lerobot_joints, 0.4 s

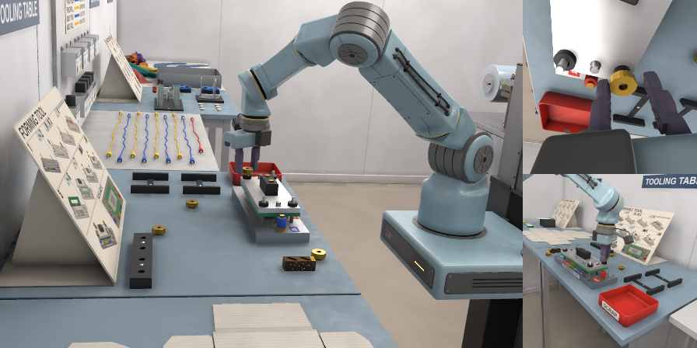R joints -26 50 -69 111 35 72 152, 504 -150 91, 0 0 -100, 86 51 0, 35. Torso joints 510. Base. Camera 748 1255 480, -18 -94 -27, -98 17 7
{"j1.pos": -26.2, "j2.pos": 50.1, "j3.pos": -68.8, "j4.pos": 110.9, "j5.pos": 35.2, "j6.pos": 71.6, "j7.pos": 151.9, "grip.pos": 48, "t1.pos": 510.4, "forward.pos": 0.0, "left.pos": 0.0, "turn_left.pos": 0.0}

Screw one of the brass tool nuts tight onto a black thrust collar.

{"j1.pos": -21.6, "j2.pos": 45.4, "j3.pos": -60.8, "j4.pos": 109.7, "j5.pos": 30.9, "j6.pos": 65.5, "j7.pos": 130.2, "grip.pos": 48, "t1.pos": 510.4, "forward.pos": 0.0, "left.pos": -0.2, "turn_left.pos": 0.0}
